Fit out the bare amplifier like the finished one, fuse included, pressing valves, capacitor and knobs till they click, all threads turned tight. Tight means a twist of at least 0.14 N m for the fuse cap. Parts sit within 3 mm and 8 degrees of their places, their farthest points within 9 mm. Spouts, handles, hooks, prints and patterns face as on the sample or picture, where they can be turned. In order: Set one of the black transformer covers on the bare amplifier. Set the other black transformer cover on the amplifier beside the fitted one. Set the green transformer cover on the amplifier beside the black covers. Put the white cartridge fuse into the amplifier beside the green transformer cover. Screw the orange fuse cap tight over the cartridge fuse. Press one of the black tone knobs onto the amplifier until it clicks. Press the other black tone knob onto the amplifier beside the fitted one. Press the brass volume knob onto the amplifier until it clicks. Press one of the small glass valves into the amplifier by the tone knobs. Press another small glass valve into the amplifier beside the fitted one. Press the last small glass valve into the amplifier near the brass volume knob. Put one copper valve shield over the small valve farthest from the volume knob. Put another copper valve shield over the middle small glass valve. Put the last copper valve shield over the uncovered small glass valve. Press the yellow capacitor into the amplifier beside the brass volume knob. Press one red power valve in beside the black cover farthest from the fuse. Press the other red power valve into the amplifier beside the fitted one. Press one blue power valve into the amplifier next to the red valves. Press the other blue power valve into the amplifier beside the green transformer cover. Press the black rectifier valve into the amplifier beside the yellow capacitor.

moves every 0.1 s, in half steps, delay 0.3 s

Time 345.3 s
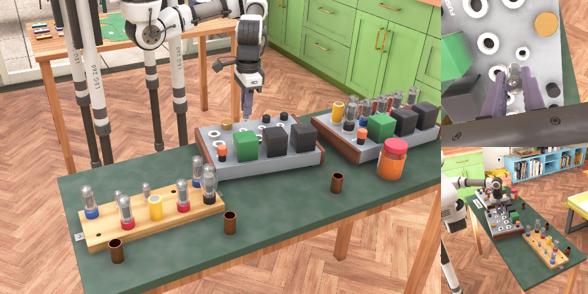C533 R520651527500600500474500597019e521593616

R574514525
R550520515
R523514507
hold
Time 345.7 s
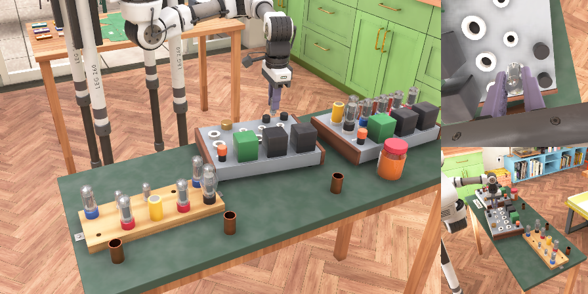C533 R540651536500600500474500597019e518595623

R500500500
hold
R501504498
R501520498
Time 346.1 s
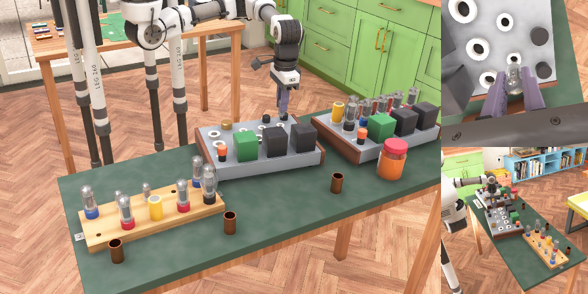C533 R544654538500600500474500597019e518597624

R500538500
R498538499
R500530500
R501524498
R500524500e500518500
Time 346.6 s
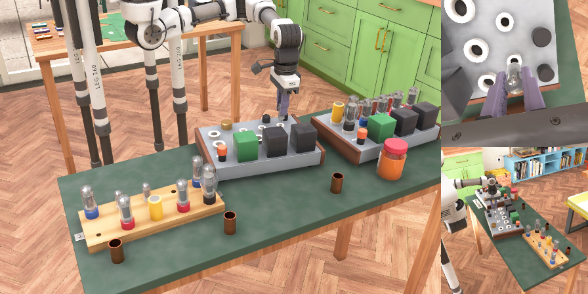C533 R545658537500600500474500597019e519599623

R500524500e502520501
R500534500
hold
hold
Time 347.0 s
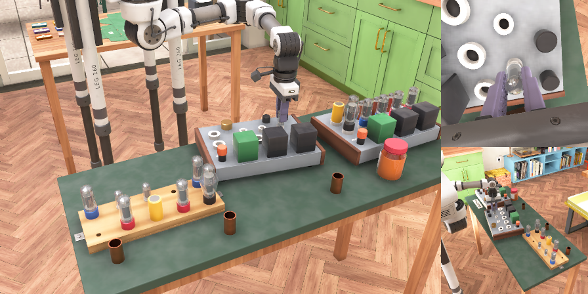C533 R544663537500600500474500597019e519602623

R500516500
R500500500
R500496500
hold
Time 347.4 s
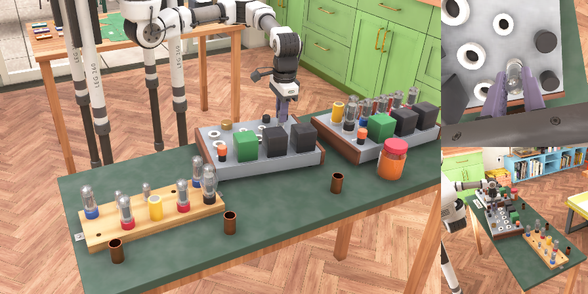C533 R544663537500600500474500597019e519602623

hold
R500496500501500498511
hold
hold
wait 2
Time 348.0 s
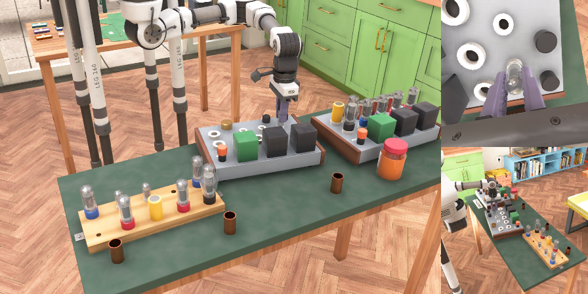C533 R544663537501600500474500597019e519602624

hold
hold
hold
R498472499
R497440497500500500509
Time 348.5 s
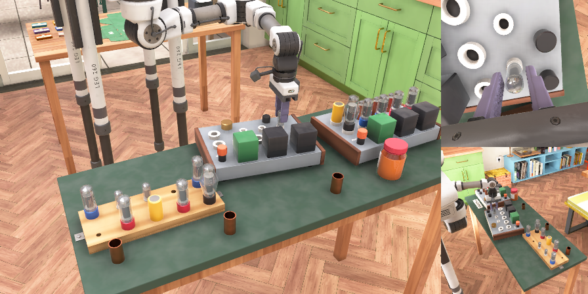C533 R544662537501600501474500597030e519602624

R492412493
R484400487
R467404474
R451420460
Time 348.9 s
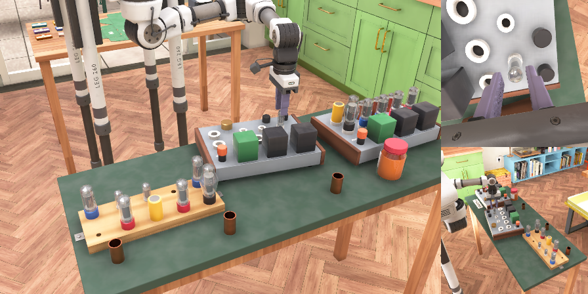C533 R544654537501600501474500597030e519598623

R435456447
R421490437
R417514431
R415524431
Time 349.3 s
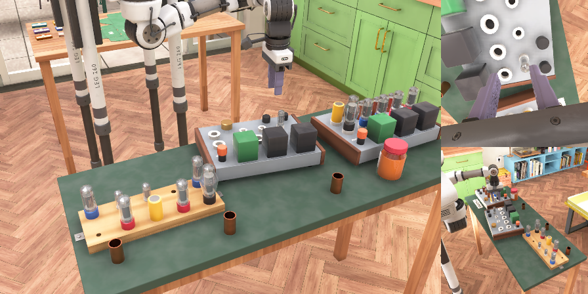C533 R538636532501600500474500597039e519588619

R417526433
R417526433
R417528431
R417528433
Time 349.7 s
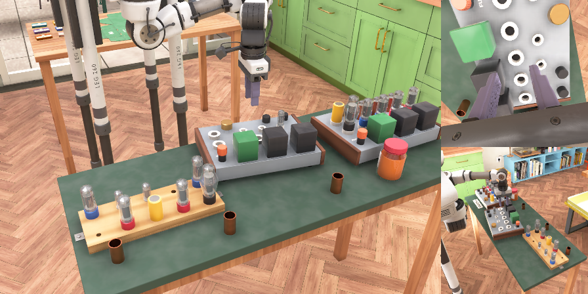C533 R520637517502600501474500597039e523585606

R417526433
R417526433
R417526431
R417526431
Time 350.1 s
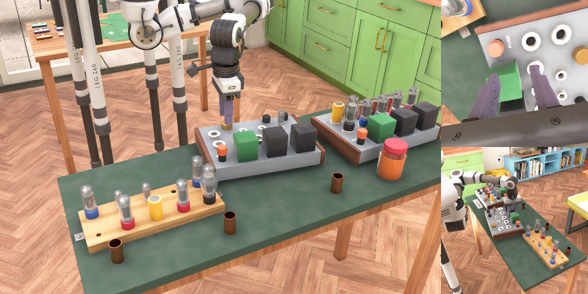C533 R500644501501600500474500597039e527585589

R417526433
R417526433
R417526433
R417526433
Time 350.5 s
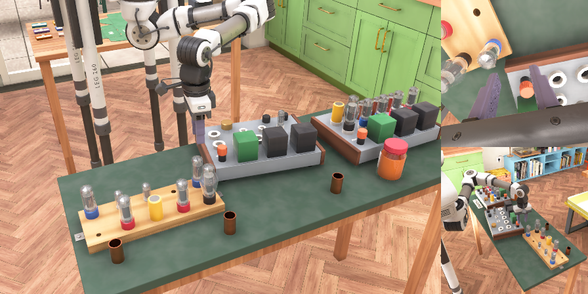C533 R482649485501600500474500597039e526585566

R417528433
R420528435
R440532451
R461532468
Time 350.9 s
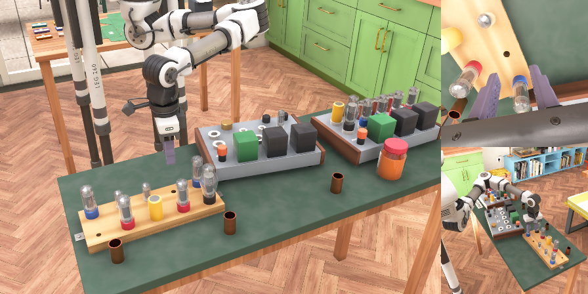C533 R466654473501600500474500597039e519587544

R482520485
hold
hold
hold
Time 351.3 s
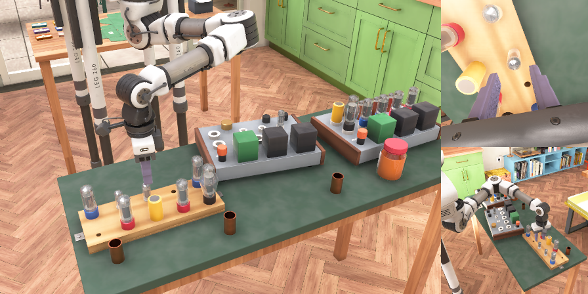C533 R452662461501600500474500597039e511591529

R497524501
R497548503
R497556503
R499548502499500502461
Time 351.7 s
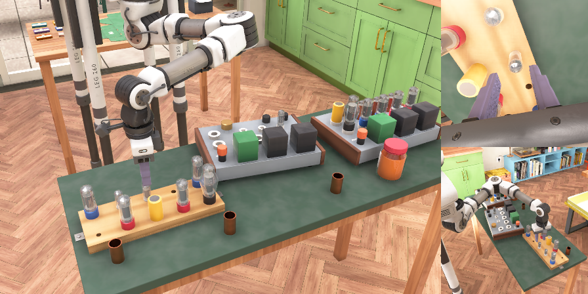C533 R452662461501600500474501597039e511591528

R500528500
R500512500
hold
hold
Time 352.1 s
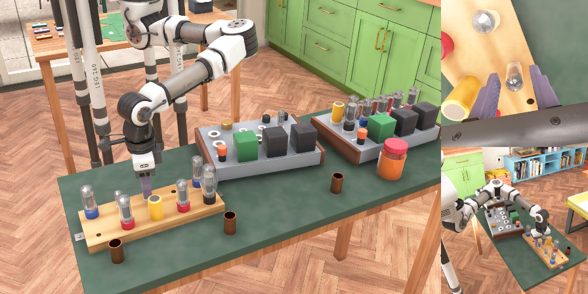C533 R452673462500600500474500597039e511597527

hold
hold
hold
hold
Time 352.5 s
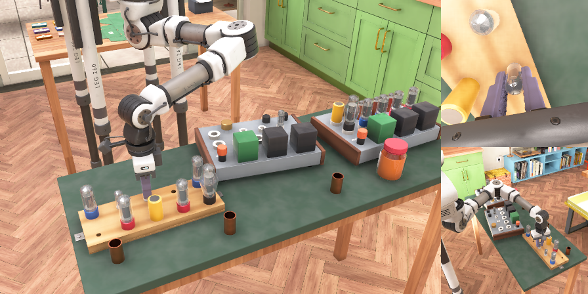C533 R452674461500600499474501597019e511597527

R500482500
R502460501
R505432504
R511412511
R527408525
R543416538e527464558
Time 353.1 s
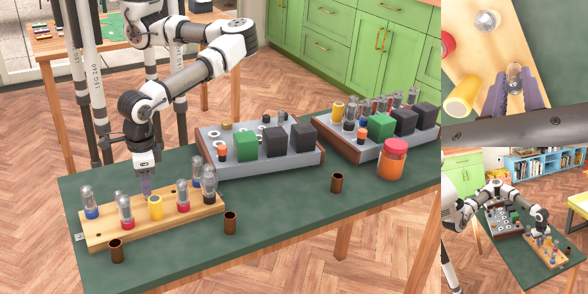C533 R452671461500600499474501597019e511595528

R561440554
R573466565
R579486572
R580498574
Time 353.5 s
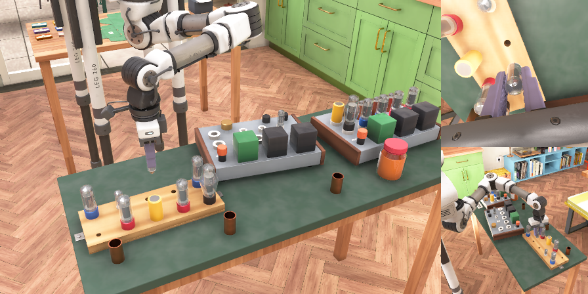C533 R457651466500600499474501597019e515586536

R581502572
R581502572
R581502572
R581502572
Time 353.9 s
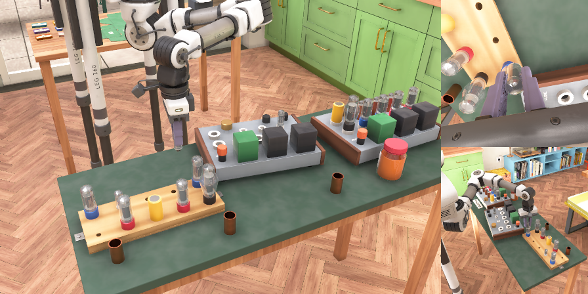C533 R471646479500600499474501597019e523584557

R581502572
R581502572
R580502574501500498500
R580502574
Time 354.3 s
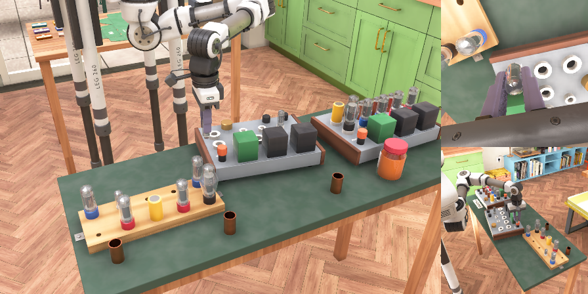C533 R491647498500600499474501597019e527586580

R581502572
R582502571
R579508572
R574514568
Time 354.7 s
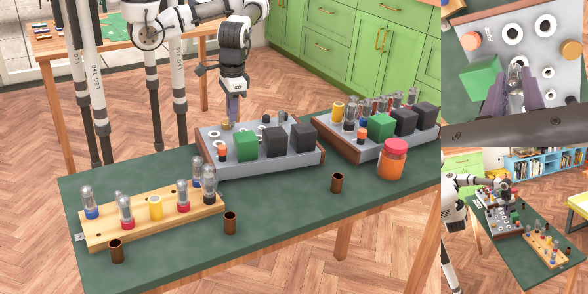C533 R509647514501600499474501597019e525589603

R556526550
R533534530
R514524514
R505508504
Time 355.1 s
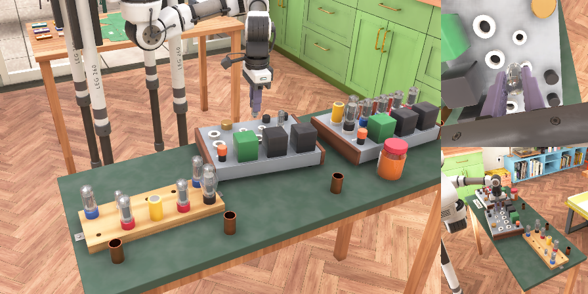C533 R525649529501600500474500597019e520592619

hold
hold
hold
hold
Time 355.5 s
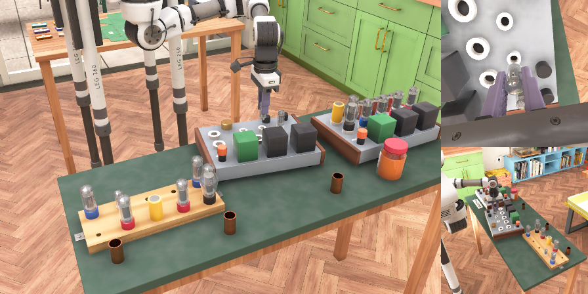C533 R530654534501600500474500597019e518595623

R499500497
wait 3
R500520500
R500540500
R500540500
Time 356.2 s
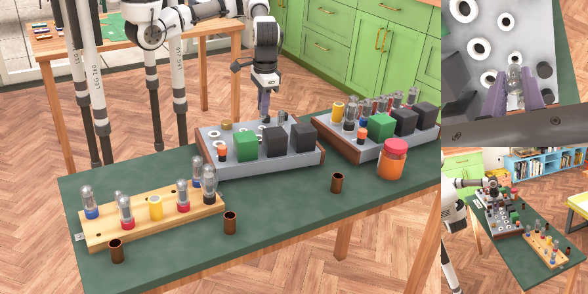C533 R530654533501600500474500597019e519595623

R500530500
R500524500
R498524499
R500524500
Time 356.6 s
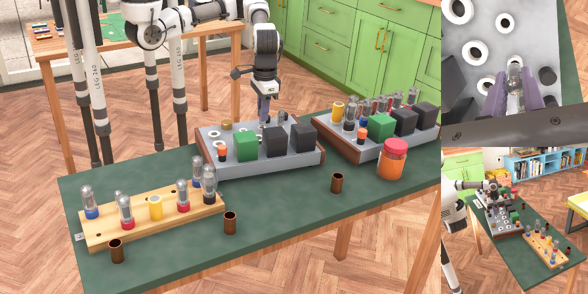C533 R530660533501600500474500597019e519598622

R498530499
R500532500
hold
hold
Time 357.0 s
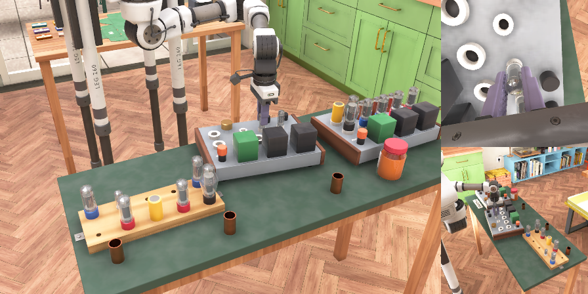C533 R530663533501600500474500597019e519599622

R498514499
R499500497
R498496499
hold
hold
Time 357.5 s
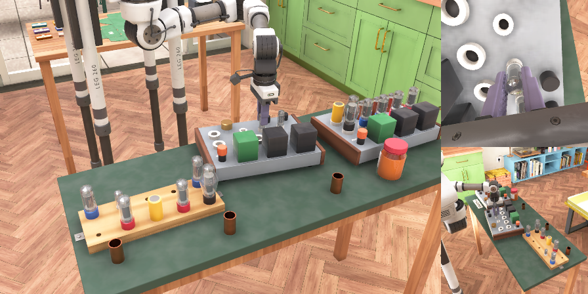C533 R530663533501600500474500597019e519599622

R499496497500500500511
hold
hold
hold
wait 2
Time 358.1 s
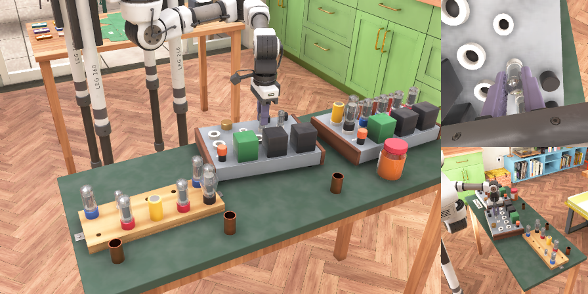C533 R530663533501600500474500597019e519599623

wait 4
R501500503
hold
hold
hold
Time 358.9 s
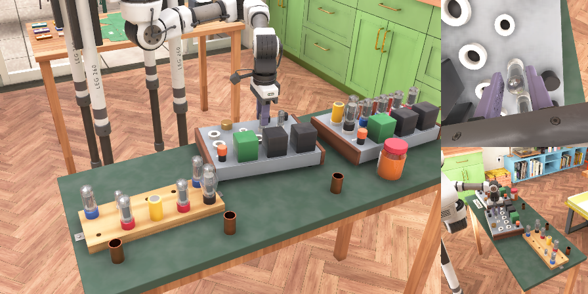C533 R530663533501600500474500597030e519599622

R498472499
R494438500500500500509
R480414496
R463408490
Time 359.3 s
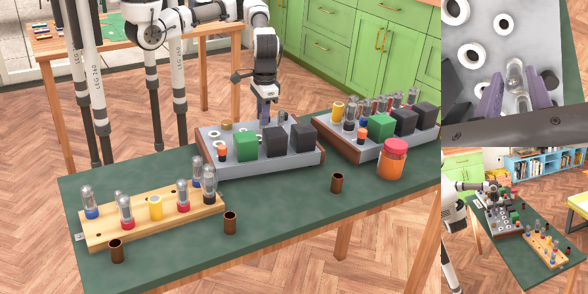C533 R530662533501600500474500597030e519599623

R437422480
R417446472
R404478467
R398502460
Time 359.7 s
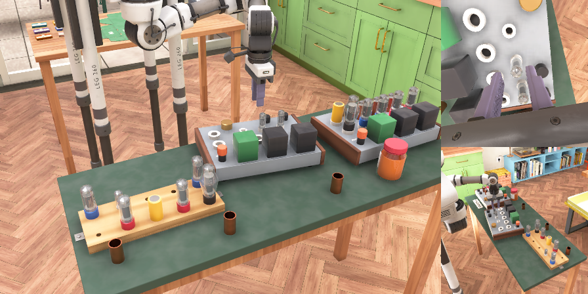C533 R524644532501600500474500597036e518590622

R397516456
R401518451
R403518447
R404518443
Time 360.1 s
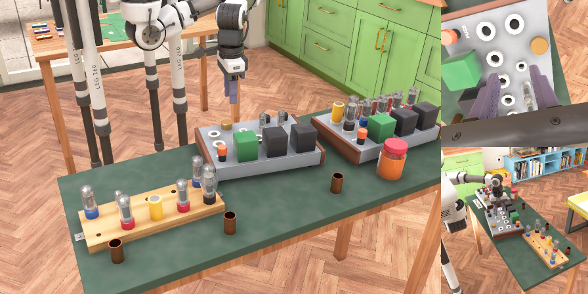C533 R506640525501600500474500597039e520584614

R408518438
R412518434
R416518429
R417518427
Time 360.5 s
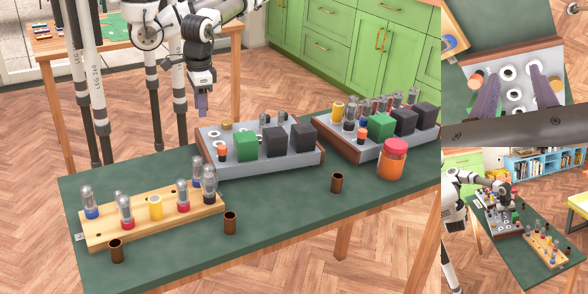C533 R482644512501600500474500597039e525580594

R421518422
R424518419
R428516414
R434516412
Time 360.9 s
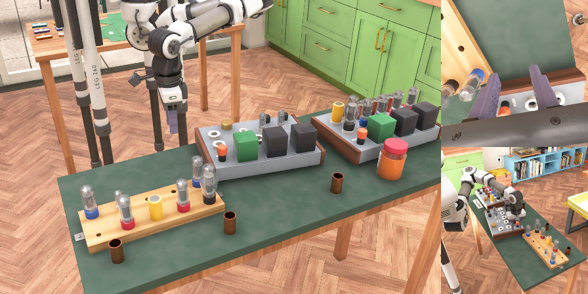C533 R464648496501600500474500597039e523578566

R436518411
R439518408
R445522405
R451530410
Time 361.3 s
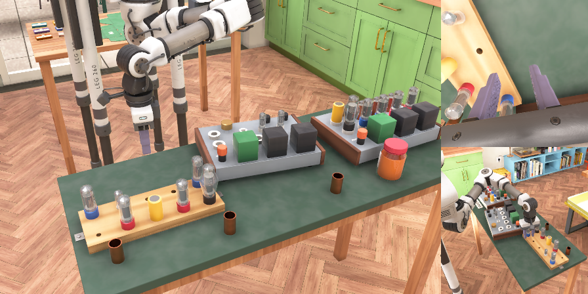C533 R449652477501600500474500597039e515579541

R466538433
R482540459
R495526481
hold
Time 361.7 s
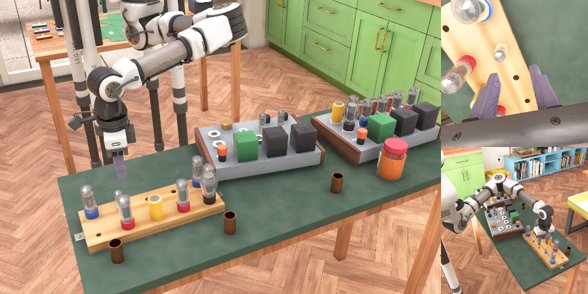C533 R437657458501600500474500597039e502584521

R503500499
hold
hold
hold
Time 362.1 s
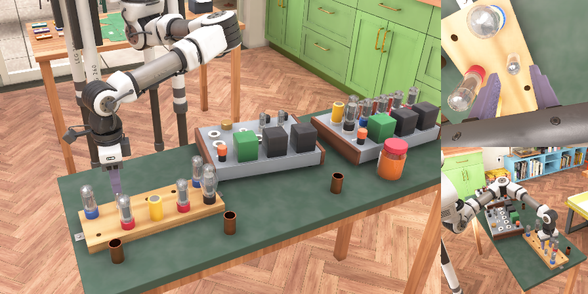C533 R436662454501600500474501597039e499588516

R500524500
R501548498
R501556498
R500546500500500500461
R499528502
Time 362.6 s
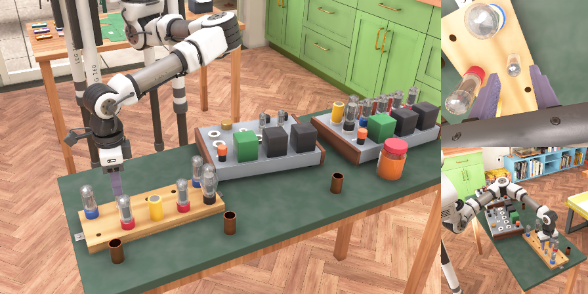C533 R436664454501600499474501597039e499589516

R498512499
hold
hold
hold
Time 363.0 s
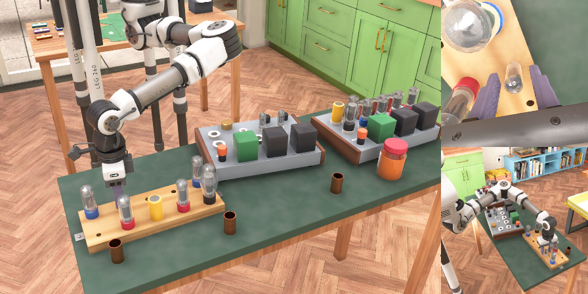C533 R436674454501600499474501597035e499594515

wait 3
R502480501
R505462504
R525452523
R548454547
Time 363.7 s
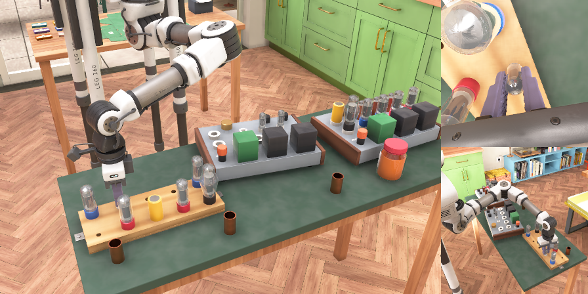C533 R436674454501600499474501597019e499594515

R568464563
R577476573e563484585
R582482575
R582484577
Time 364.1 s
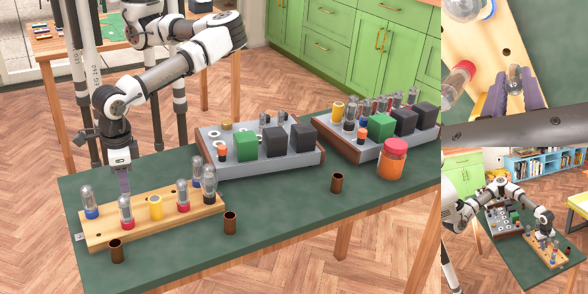C533 R439666457501600499474501597019e504588521

R582482577
R582482577
R582482575
R582484575
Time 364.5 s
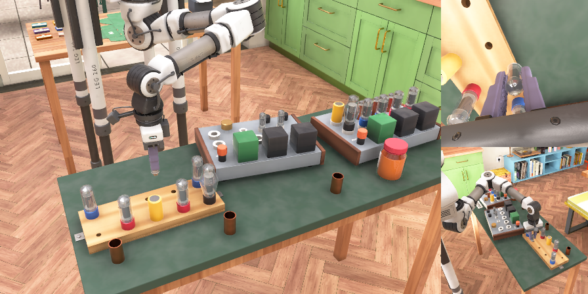C533 R458660475501600499474501597019e517584541

R580484576
R580482576
R582482575
R584484576
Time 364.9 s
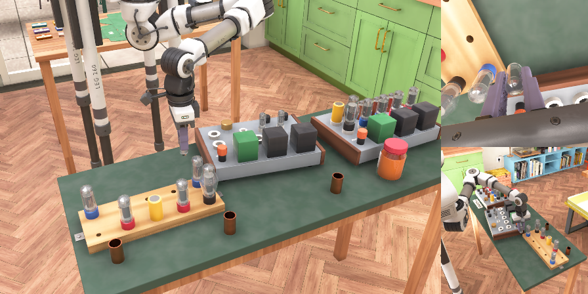C533 R476656492501600499474501597019e525582566

R582484577
R580484576
R580488574
R577496571
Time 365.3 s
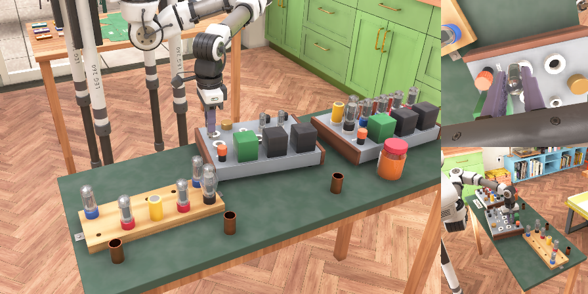C533 R494652508501600499474501597019e525581592

R560512556
R536526533
R516522515
hold
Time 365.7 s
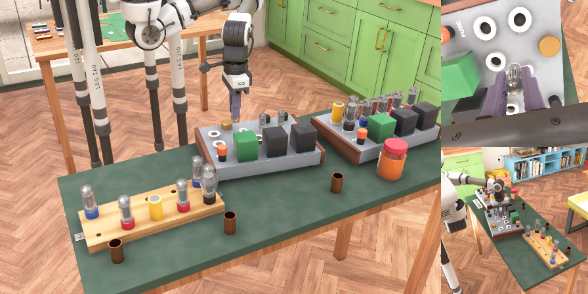C533 R511650525500600500474501597019e520583614

hold
hold
hold
hold
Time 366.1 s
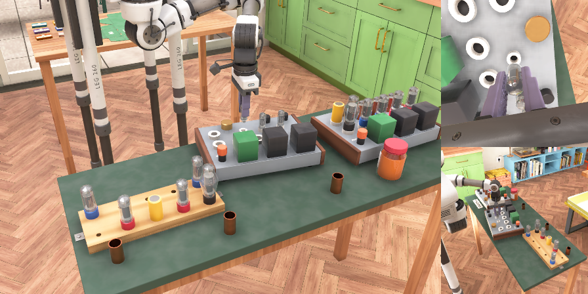C533 R516654530501600500474500597019e518585619

R499500497
hold
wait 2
R500520500
R500540500
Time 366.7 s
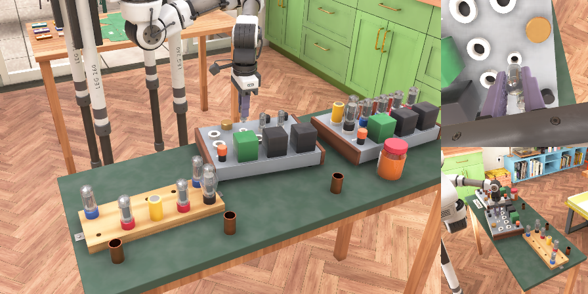C533 R515654529501600500474500597019e518585619

R498540499
R498530499
R500526500
R500524500
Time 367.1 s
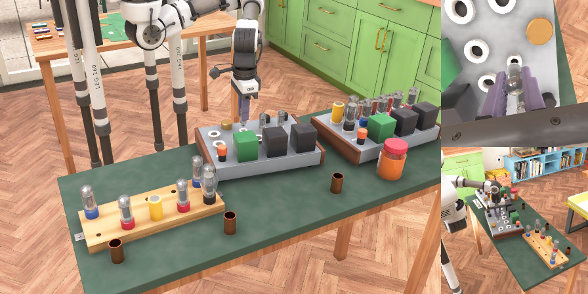C533 R515658529501600500474500597019e519587618

R500524500
R500530500
R500532500
hold
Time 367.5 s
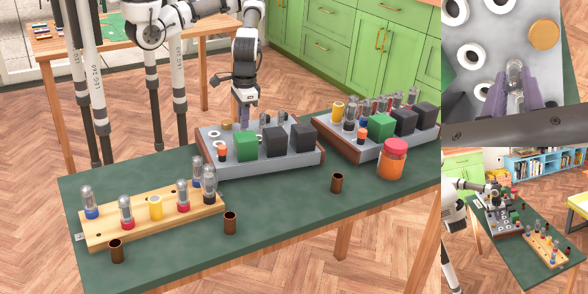C533 R515663529501600500474500597019e520589618

hold
R498514499
R498500499
R498496499
hold
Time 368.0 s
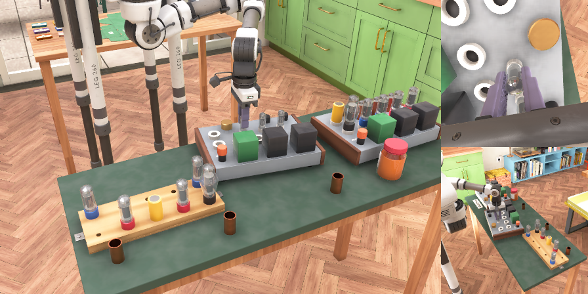C533 R515663529501600500474500597019e520589618

hold
R498496499500500500511
hold
hold
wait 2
